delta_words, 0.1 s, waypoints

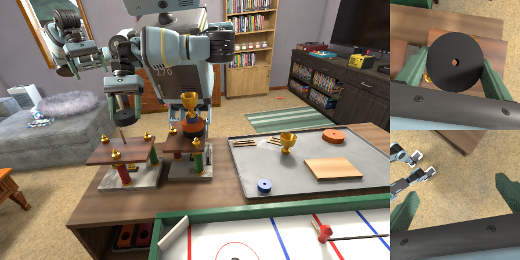R -456 161 804, 19 97 -17, -66 0 -75, 110. L -245 245 525, -4 85 -53, -100 0 8, 71. Base. Camera 1301, -5 52 85, 100 10 0

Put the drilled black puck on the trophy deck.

R right 0 tipaway 0 L left 42 down 6 away 20 cw 4 close 1 B500500500
